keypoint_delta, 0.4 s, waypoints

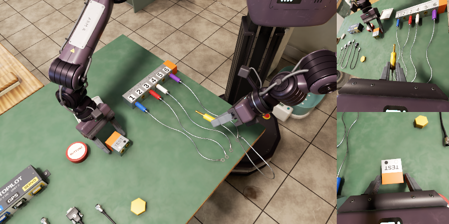R -212 736 381, 43 85 -30, -57 0 -82, 68. L 114 619 377, -69 73 4, 53 46 71, 14. Camera 757, -4 83 55, 100 4 0

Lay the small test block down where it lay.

R497493503500499500500499500 L500500500493493490508506510
